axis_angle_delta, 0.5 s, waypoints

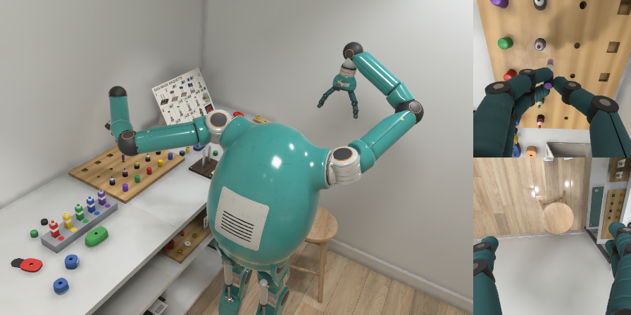R 361 -89 1233, 0 0 -100, 0 100 0, 126, tips 0 -75 146, 12 74 147, -12 74 147. L -50 703 948, 0 0 -100, -2 100 0, 1, tips 0 9 146, 12 -9 146, -12 -10 147. Base. Camera -1104 -435 1896, 74 39 -55, 52 -85 9

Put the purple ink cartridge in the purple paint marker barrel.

right position: 0.0 0.0 0.0
left position: -17.7 -8.4 3.9; rotation: -0.94 0.35 -0.01 1.2; gripper: 0.0; thumb: 0.0 -0.2 -0.1; index: 0.0 0.1 0.0; middle: 0.0 0.2 -0.1
base: 0.0 0.0 0.0
